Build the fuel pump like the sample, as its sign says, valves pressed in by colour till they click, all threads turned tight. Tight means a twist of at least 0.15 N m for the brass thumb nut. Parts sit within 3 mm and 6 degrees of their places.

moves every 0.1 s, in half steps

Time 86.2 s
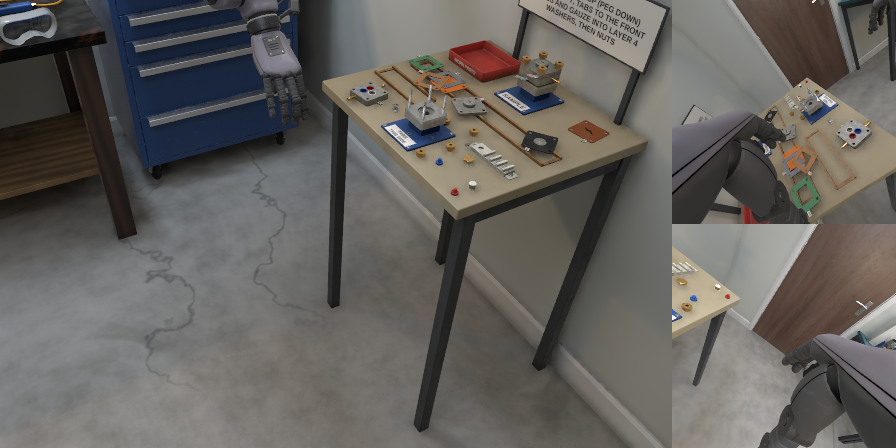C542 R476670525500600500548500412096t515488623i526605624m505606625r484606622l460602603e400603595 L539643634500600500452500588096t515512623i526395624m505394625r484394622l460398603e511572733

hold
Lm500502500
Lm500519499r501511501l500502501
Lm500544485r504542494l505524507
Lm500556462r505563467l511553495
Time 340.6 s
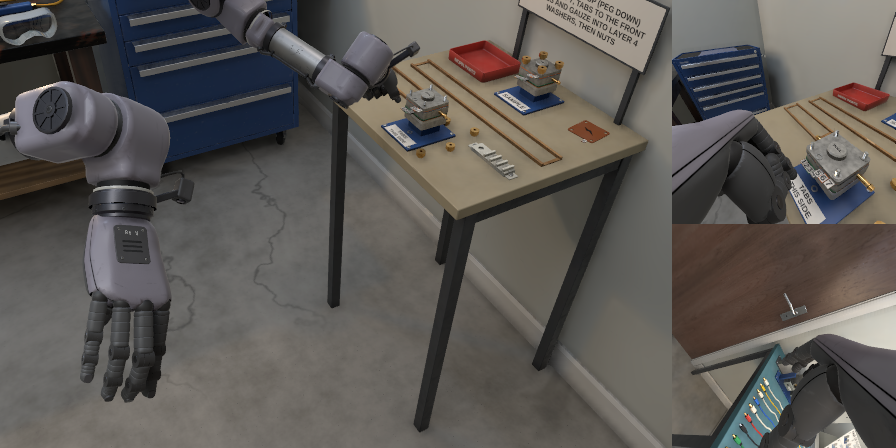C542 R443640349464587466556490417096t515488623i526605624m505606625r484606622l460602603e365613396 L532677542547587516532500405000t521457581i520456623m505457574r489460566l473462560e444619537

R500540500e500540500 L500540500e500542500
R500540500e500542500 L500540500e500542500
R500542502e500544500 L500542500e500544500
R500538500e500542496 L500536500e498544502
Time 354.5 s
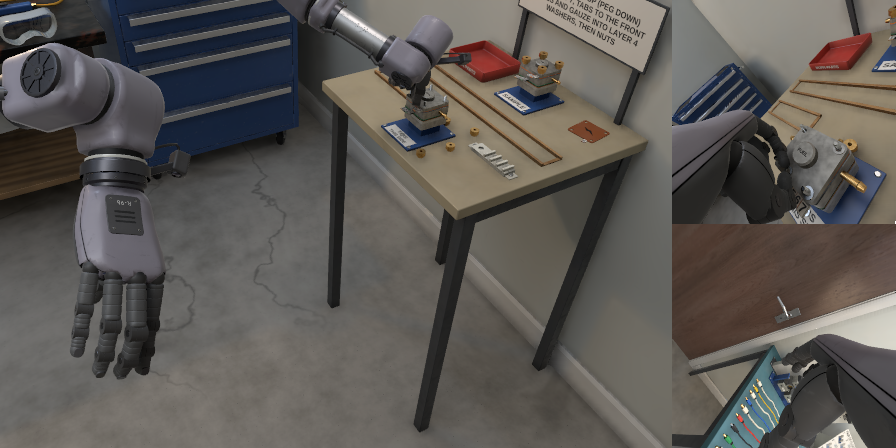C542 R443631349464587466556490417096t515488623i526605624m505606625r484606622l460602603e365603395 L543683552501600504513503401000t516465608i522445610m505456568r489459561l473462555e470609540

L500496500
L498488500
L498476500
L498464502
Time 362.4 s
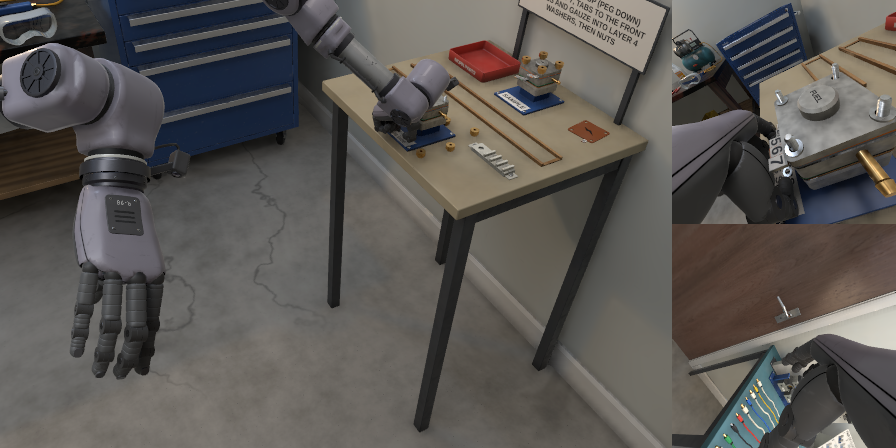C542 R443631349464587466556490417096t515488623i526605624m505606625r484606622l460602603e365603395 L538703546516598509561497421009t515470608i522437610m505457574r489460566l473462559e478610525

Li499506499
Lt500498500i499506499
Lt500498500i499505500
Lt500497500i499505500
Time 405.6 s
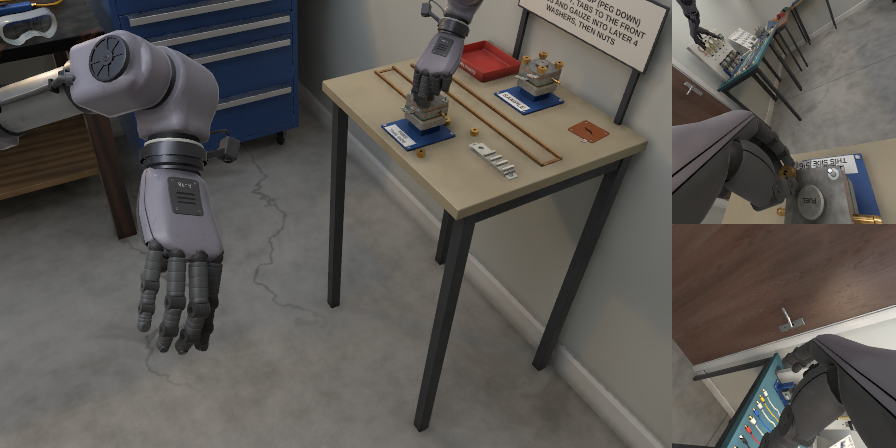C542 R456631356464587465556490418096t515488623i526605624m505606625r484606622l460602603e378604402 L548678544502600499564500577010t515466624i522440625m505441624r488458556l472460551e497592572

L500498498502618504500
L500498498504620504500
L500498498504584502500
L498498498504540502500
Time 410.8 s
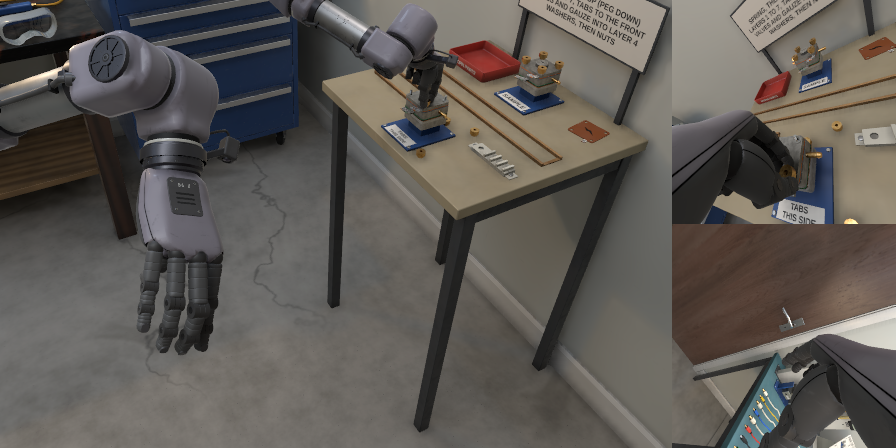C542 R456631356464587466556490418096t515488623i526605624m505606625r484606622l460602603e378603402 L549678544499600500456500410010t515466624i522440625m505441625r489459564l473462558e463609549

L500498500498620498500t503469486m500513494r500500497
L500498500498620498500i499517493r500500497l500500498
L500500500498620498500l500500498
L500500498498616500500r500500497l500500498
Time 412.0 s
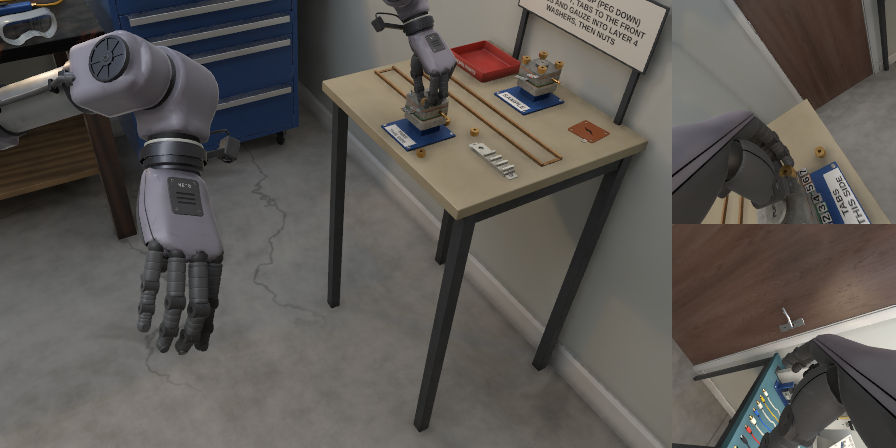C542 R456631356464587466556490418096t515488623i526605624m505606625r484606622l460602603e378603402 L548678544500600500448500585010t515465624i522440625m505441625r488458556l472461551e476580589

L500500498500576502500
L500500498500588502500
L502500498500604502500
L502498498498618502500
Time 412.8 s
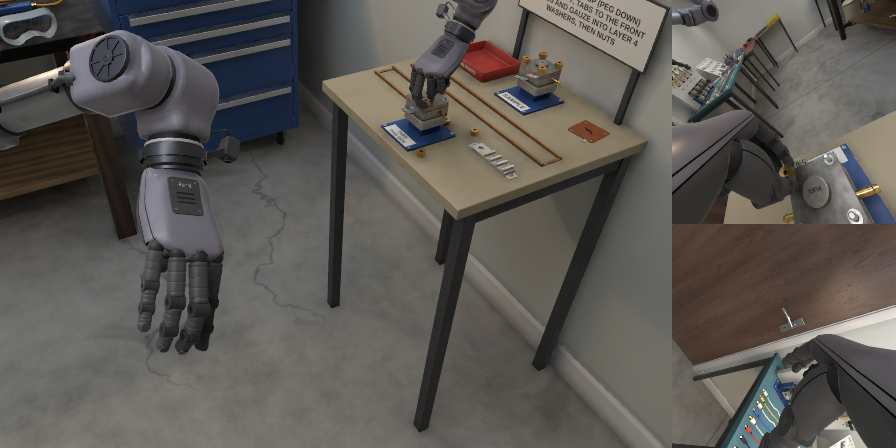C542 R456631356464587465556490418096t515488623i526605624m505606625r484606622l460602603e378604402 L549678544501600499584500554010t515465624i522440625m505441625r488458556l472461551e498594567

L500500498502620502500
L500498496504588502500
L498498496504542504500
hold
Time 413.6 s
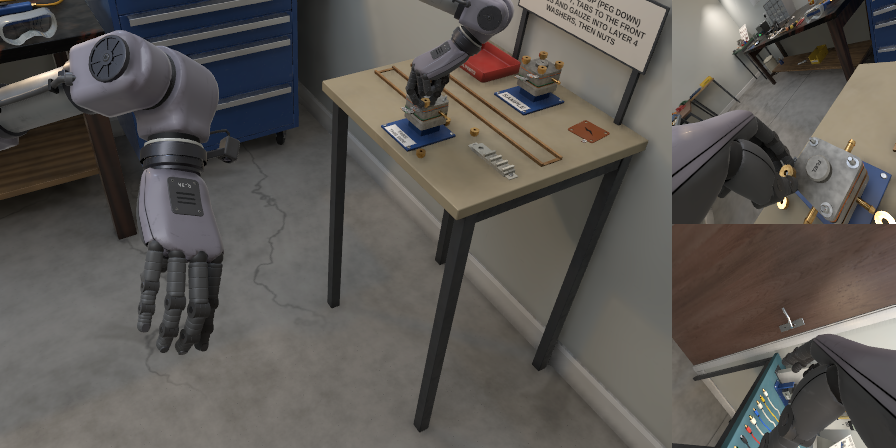C542 R456631356464587466556490418096t515488623i526605624m505606625r484606622l460602603e378603402 L549678544500600499600500507011t515466624i522439626m505441625r488457556l472460551e500601552

L500498502502490502500i500499500m500499500r500501501l500501500
L500498502502478500500
L500498502502442500500t500500499i500499499m500499499
L498498502500406500500t500501499i500499499m500499499
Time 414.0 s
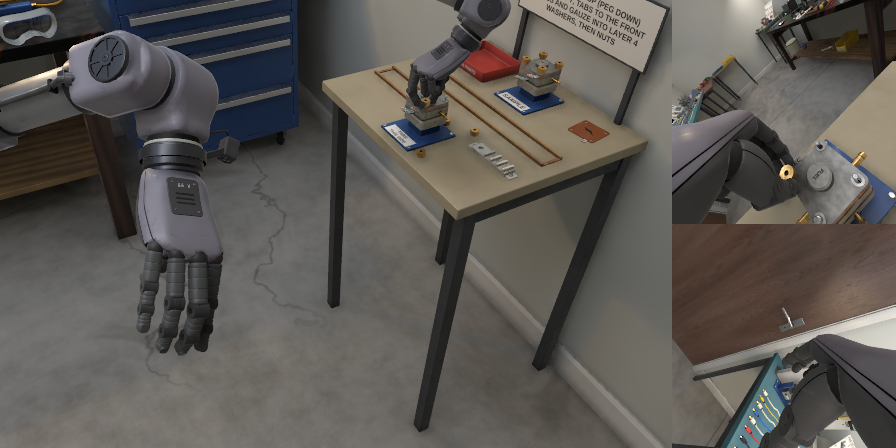C542 R456631356464587466556490418096t515488623i526605624m505606625r484606622l460602603e378603401 L549678544500600501593500536015t515468624i522437625m505439625r488458557l473461551e501599557

L498498502500388500500t500503499i500497499m500496499
L498498500498382500500t500503500i500496500
L498498498498382500500i500498500
L498498500498382500500i500500501m500500501r500501503l500501503
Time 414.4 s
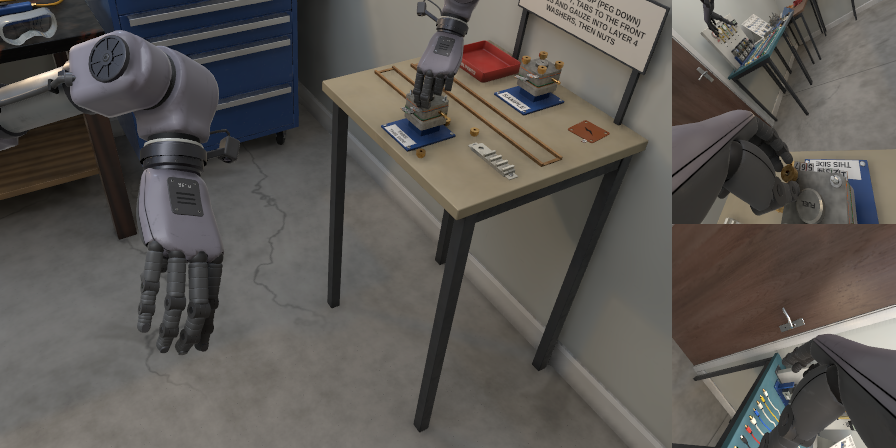C542 R456631356464587466556490418096t515488623i526605624m505606625r484606622l460602603e378603401 L549678544500600501535499594021t515471624i522434625m505436624r488458557l473461551e495589576

L496500500498384500500r500501505l500501504
L498500500498386498500i500501500r500501505l500501505
L498500500500398498500r500501505l500500504
L498500498500414498500t500499500r500501504l500500504
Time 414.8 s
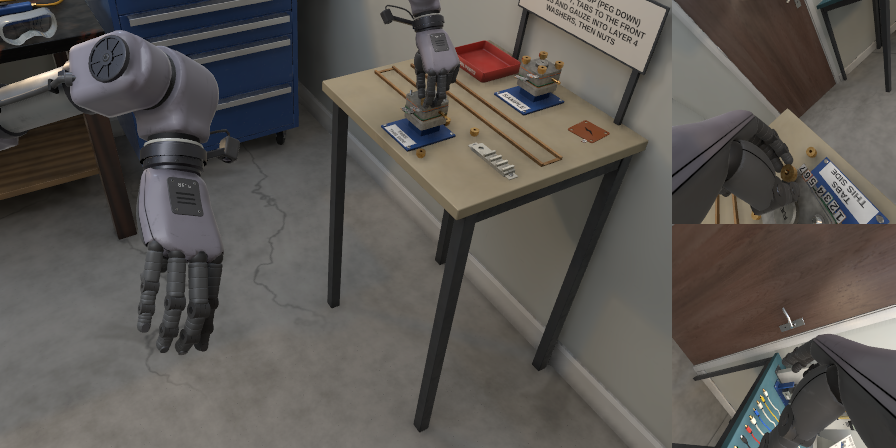C542 R456631356464587466556490418096t515488623i526605624m505606625r484606622l460602603e378603401 L548678544499600501460499592021t515472624i522435625m505436625r489460563l473462557e484579589

L500500496498426498500r500500503
L500500496498428498500m500499500r500500502
L500500498500430498500
L498500498500430496500l500500501
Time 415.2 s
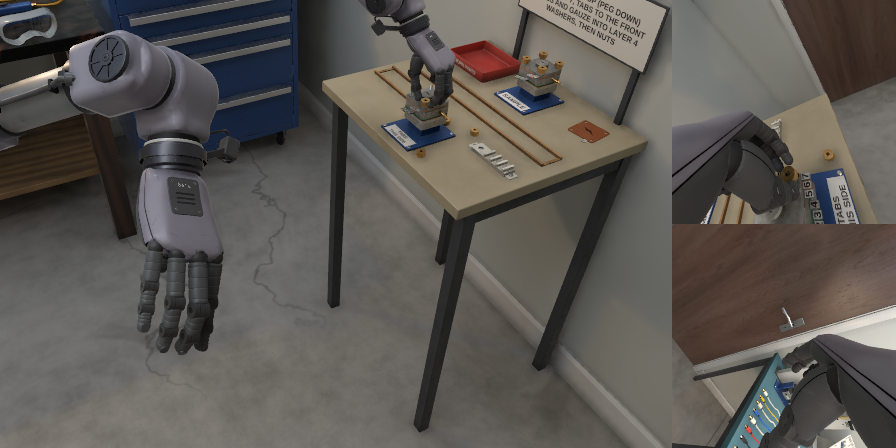C542 R456631356464587466556490418096t515488623i526605624m505606625r484606622l460602603e378603402 L549677544499600500420499560020t515471624i522435625m505435625r489460566l473462559e470583587

L500502498502426498500
L498502498502422498500
L502502498502416498500
L502502498502406498500
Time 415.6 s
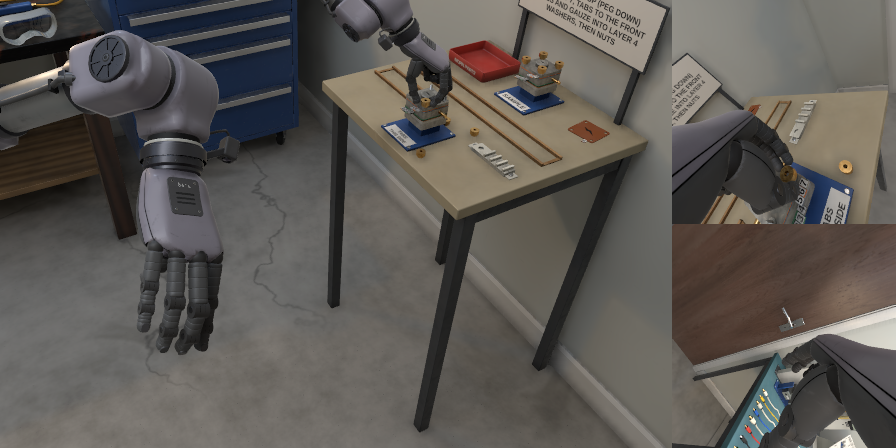C542 R456631356464587465556490418096t515488623i526605624m505606625r484606622l460602603e378603402 L548678544499600499400499507020t515471624i522435625m505435625r489460566l473462560e458592577

L504502498502394498500
L502502500502384498500
L502502500502384500500
L502500500502416500500
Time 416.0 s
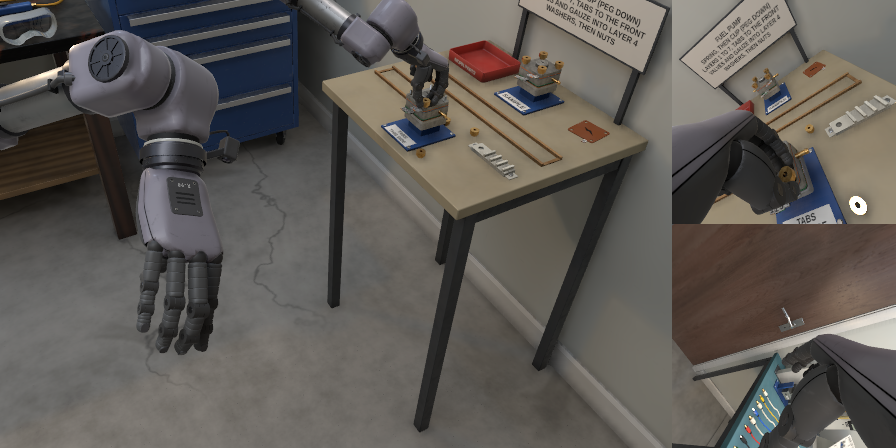C542 R456631356464587465556490418096t515488623i526605624m505606625r484606622l460602603e378603402 L549678544500600499420499440020t515471624i522435625m505436625r489460566l473462560e457604560

L500498500504460500500
hold
hold
L500500500500508500500m500500501
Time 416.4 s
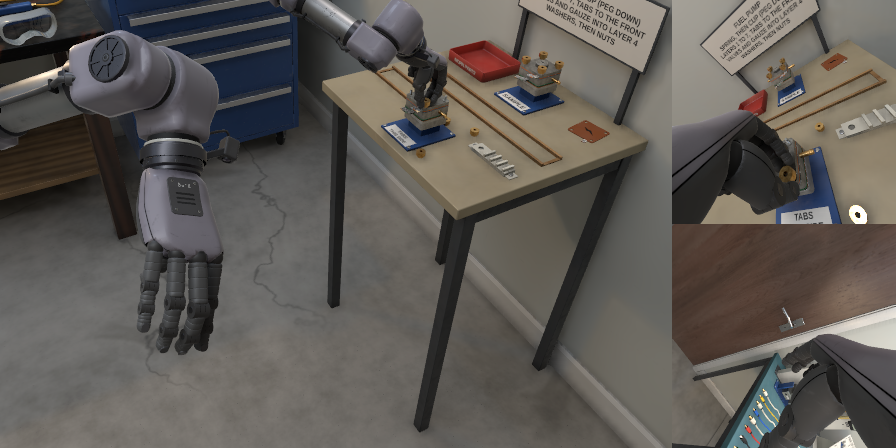C542 R456631356464587466556490418096t515488623i526605624m505606625r484606622l460602603e378603402 L549678544500600500431500427020t515471624i522435625m505436625r489460566l473462560e458606555

L498500500500522500500t500496500i500503500m500503500
L496500502500558500500i500504500m500505500
L496500500500594500500t500496500i500504500m500506500
L498500502500614500500t500501500i500504500m500500499
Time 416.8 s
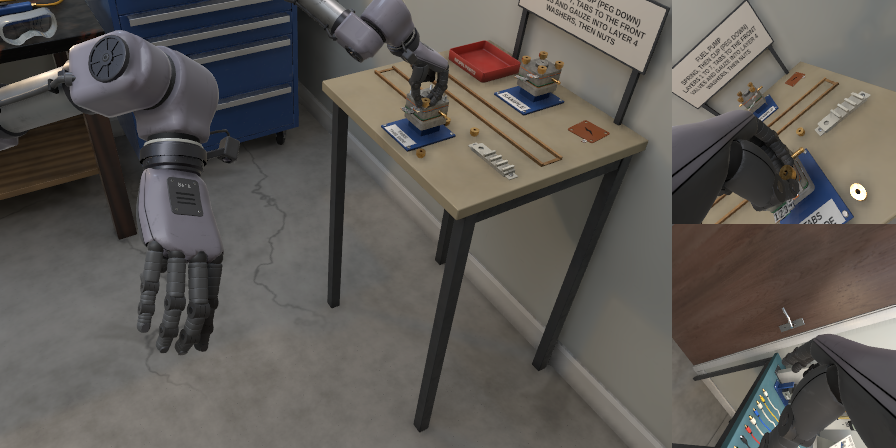C542 R456631356464587466556490418096t515488623i526605624m505606625r484606622l460602603e378603401 L548678544500600501405500468015t515468625i522438626m505440626r489460566l473462560e455601564

L498500500498616500500t500495499i500502500m500502499
L498500498498602500500t501483494i499509497m500507496r500499498l500500498
L498498500498588500500t503473489i499513495m500513494r500500497
L500498500498578500500t503472488i499515494m500515493l500500497
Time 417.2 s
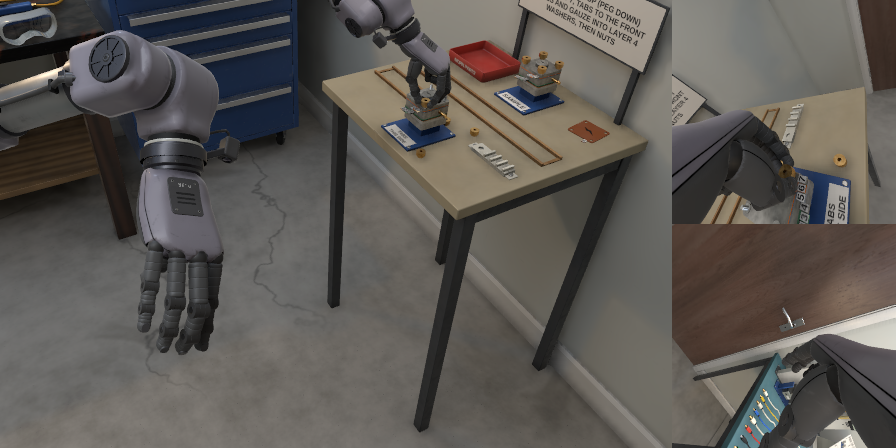C542 R456631356464587466556490418096t515488623i526605624m505606625r484606622l460602603e378603401 L548678544500600500407500538010t515465623i522440625m505440625r489460564l473462558e460590580

L500498500498574500500i499515494m500516493r500500497
L500498500500572500500t503473488m500515493r500500497l500500498
L500498500500572500500l500500498
L500500500500574502500r500500497l500500498
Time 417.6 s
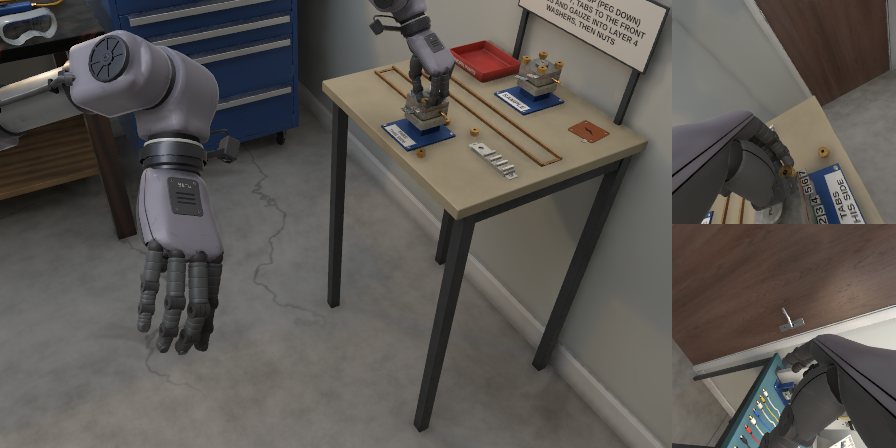C542 R456631356464587466556490418096t515488623i526605624m505606625r484606622l460602603e378603402 L548679544501600501439500579010t515465624i522440625m505441625r489460560l473462555e473582588

L500498500500576502500
L500498498498578502500r500499497l500499498
L500498498498590502500
L500498498498606502500
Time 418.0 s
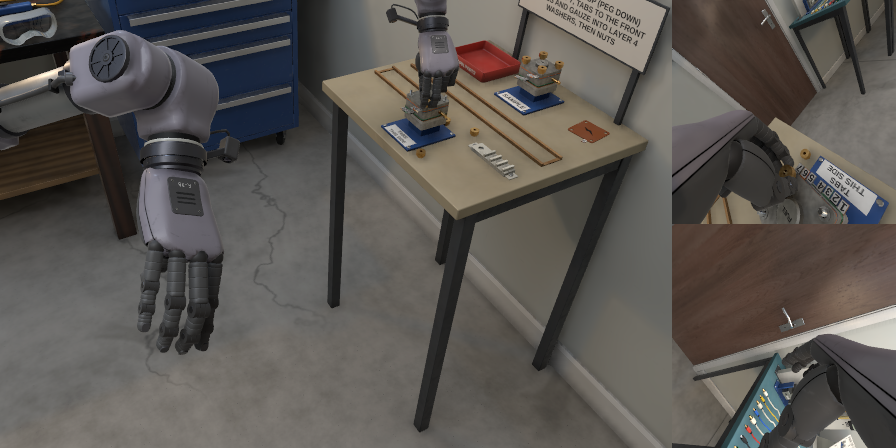C542 R456631356464587465556490418096t515488623i526605624m505606625r484606622l460602603e378603402 L548678544501600500497500600010t515465624i522440625m505441625r488459557l473461553e486581587

L500498498500614502500r500499499l500499498
L500498498500616502500
L500500498502620502500
L500498498502618502500t503472488r500499499l500499499
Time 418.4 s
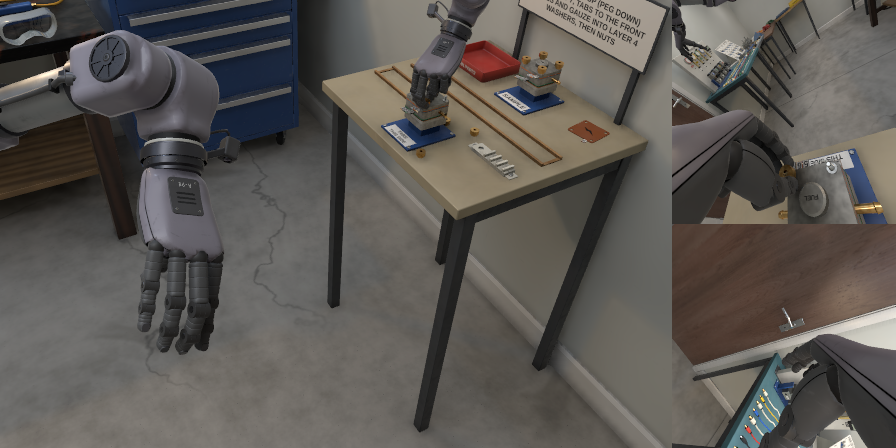C542 R456631356464587465556490418096t515488623i526605624m505606625r484606622l460602603e378604402 L549679544501600499572499569010t515465624i522440625m505441625r488458556l472460552e497592571

L500498498502618504500
L498498498504616504500
L498498498504582502500
L498498498502538502500
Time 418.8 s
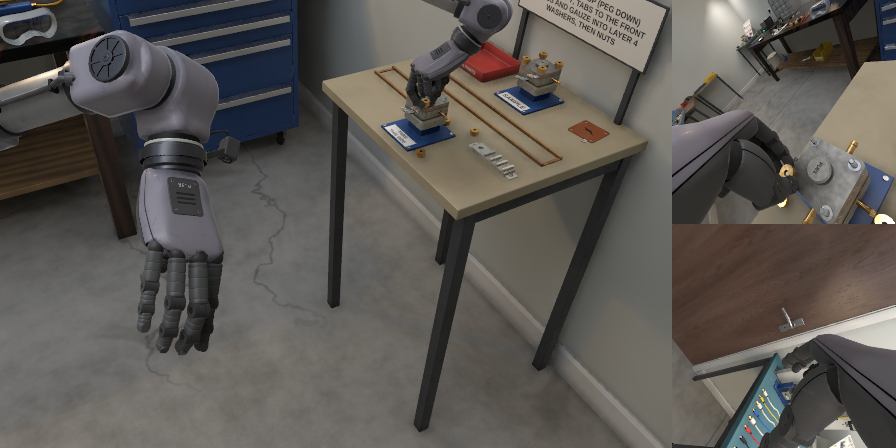C542 R456631356464587465556490418096t515488623i526605624m505606625r484606622l460602603e378604402 L549678544501600499600500508010t517466624i522440625m505442624r488457556l472460551e500601554

hold
hold
L498498502504498500500t501474489i499512495m500511494
L500498502502494500500t500488496i500506498m500505498
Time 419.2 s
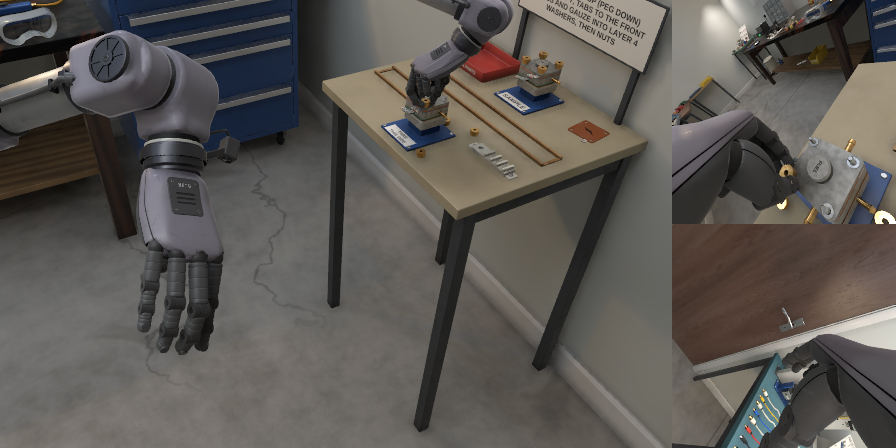C542 R456631356464587466556490418096t515488623i526605624m505606625r484606622l460602603e378603402 L549678544500600499600500507010t517466624i522440625m505442625r488457556l472460551e500602552

L500496502502488502500t500501500i500499500m500501500
L500496502500478502500m500499500
L498496502500444500500t500501500
L498496502500410500500i500499500m500500499
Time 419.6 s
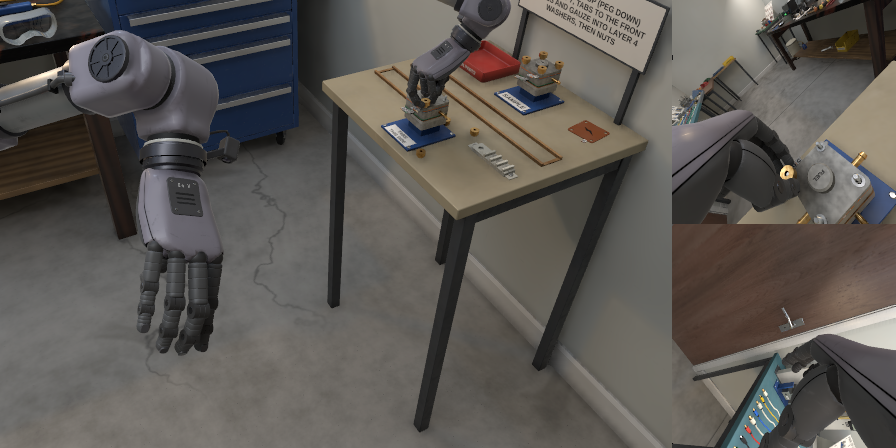C542 R456631356464587466556490418096t515488623i526605624m505606625r484606622l460602603e378603401 L549678544500600500593500537015t516469624i522438625m505440625r488457556l472460551e501599557

L498498502500390500500t500501500i500498500m500499500
L500498500500386500500t501502499i500496499m500497499
L498498500498384500500t501503499i500497500
L498498500498384498500t500502500i500499500m500498499
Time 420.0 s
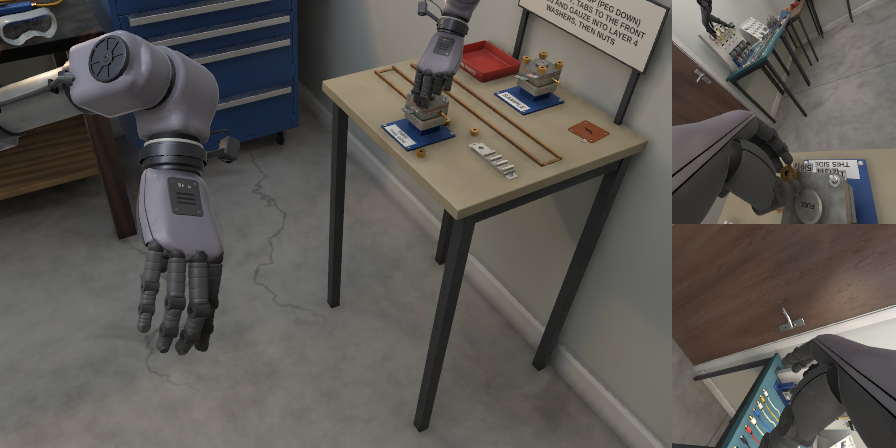C542 R456631356464587466556490418096t515488623i526605624m505606625r484606622l460602603e378603401 L548678544500600501547499589019t517470624i522435625m505437624r488457556l472460551e495589576

L498500498498384498500r500501502l500501502
L498502498498386498500t499500501m500499501r500502506l500501504
L498502498498400498500t499500500r500503507l500501504
L500500498500414498500t499500500r500502506l500501505
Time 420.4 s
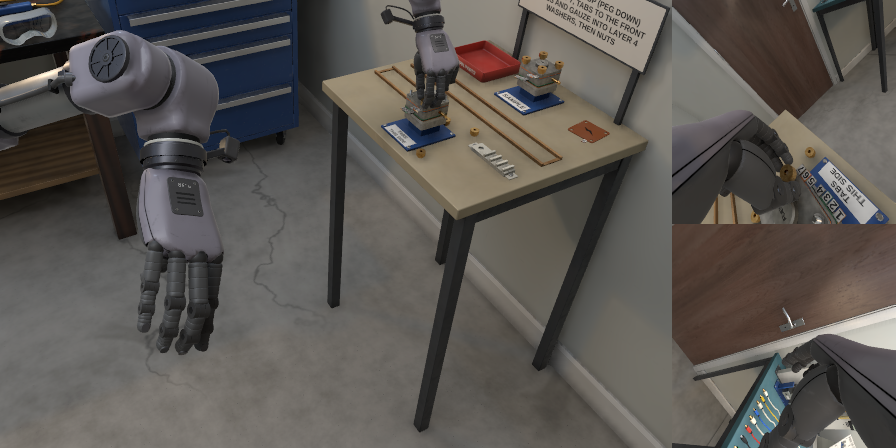C542 R456631356464587466556490418096t515488623i526605624m505606625r484606622l460602603e378603401 L548678545499600501470499595021t516471624i522435625m505436625r489459561l472461554e484579589

L500500496500422498500t499500500r500500505l500501504
L500500496498424498500l500501504
L500500496498428498500r500500502l500501502
L502500498500428496500
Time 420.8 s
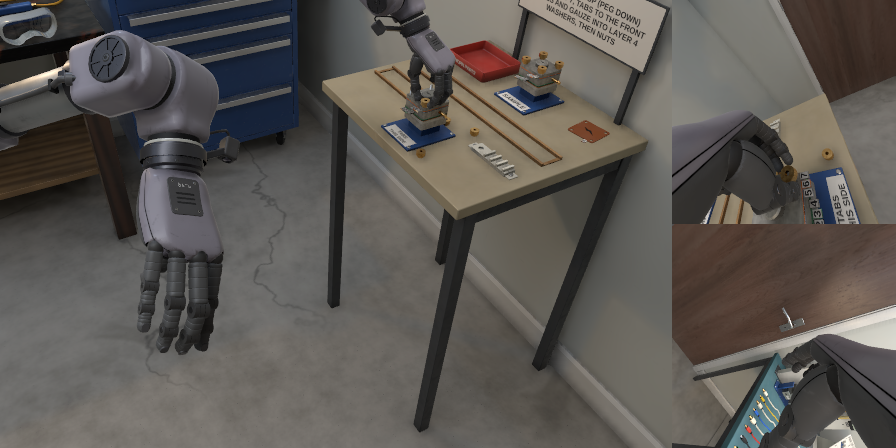C542 R456631356464587466556490418096t515488623i526605624m505606625r484606622l460602603e378603402 L549678544499600500421499561021t515471624i522435625m505436625r489460566l473462559e470583587

L500500496502424496500
L498502498502422498500
L500504498500424498500
L502502498500450496500
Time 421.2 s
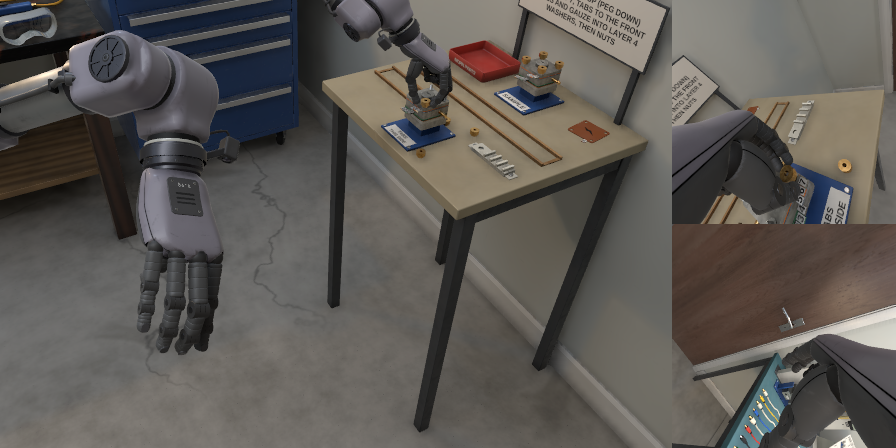C542 R456631356464587465556490418096t515488623i526605624m505606625r484606622l460602603e378603402 L548678544500600499401500513021t515471624i522435625m505436625r489460566l473462559e459592578

hold
L500500500502496500500
hold
L500500500
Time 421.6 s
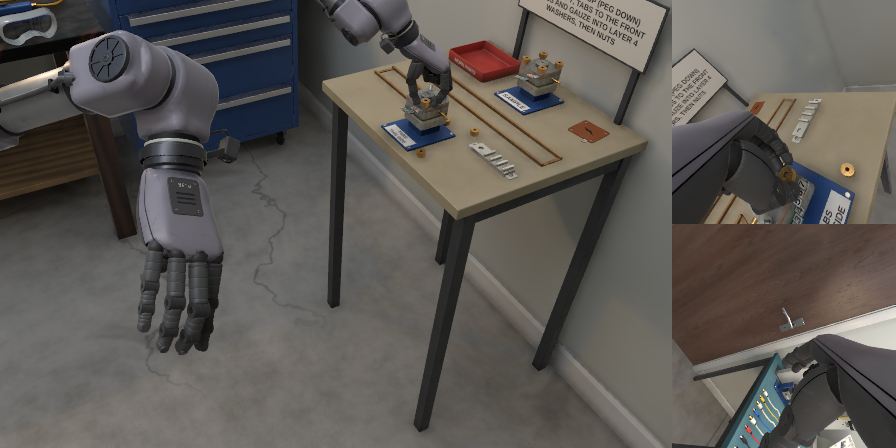C542 R456631356464587466556490418096t515488623i526605624m505606625r484606622l460602603e378603402 L549678544500600500400500508021t515471624i522435625m505436625r489460566l473462559e457594576

Lt500499500m500501500
L498500500500502500500t500495500i500504500m500505500
L498502498500506500500
L498502498500512500500t500496500m500505500
L498502500500520500500t500501500i500504500m500500499
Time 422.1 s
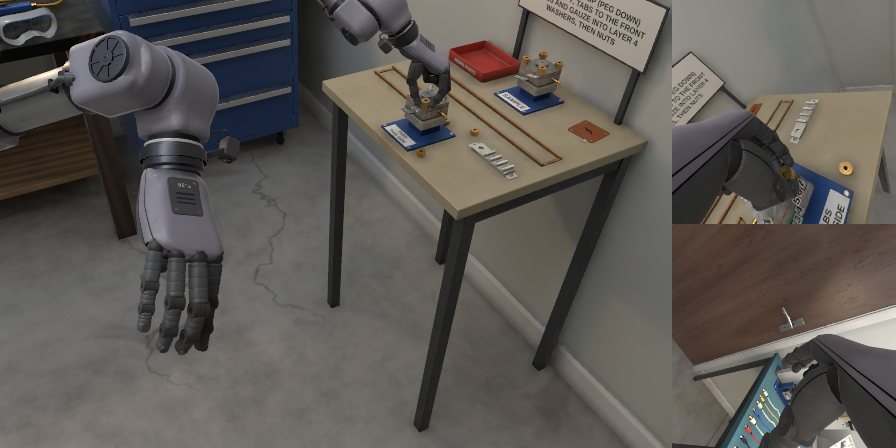C542 R456631356464587466556490418096t515488623i526605624m505606625r484606622l460602603e378603402 L548678543500600500401500513015t515468625i522439625m505439626r489460566l473462559e458593576

L498502500500538500500m500499500
L498502500500554500500t500492498i500502499m500504498
L498500502500562500500t503471489i499513495m500515494r500499498l500500499
L498498502500562500500t506455474i498522489m500524487r500500497l500500497
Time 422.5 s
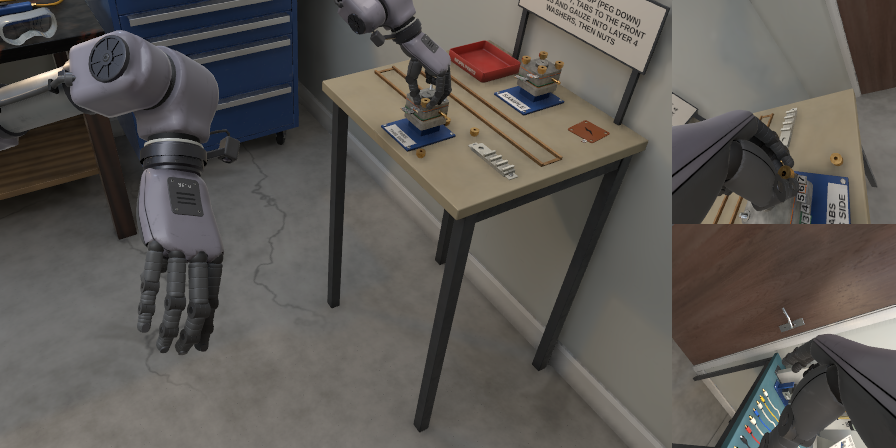C542 R456631356464587466556490418096t515488623i526605624m505606625r484606622l460602603e378603402 L548679544500600500411500546011t516466624i522440625m505439625r489460565l473462559e463589582

L498498502500564502500t507452469i498525488m500527485
L500498500500566502500t505458475i498523489m500524487r500500497
L500498500500564502500t505457473i498524488m500525486r500500497l500500498
L498498500500564502500t506453468i498527486m500527484l500500498
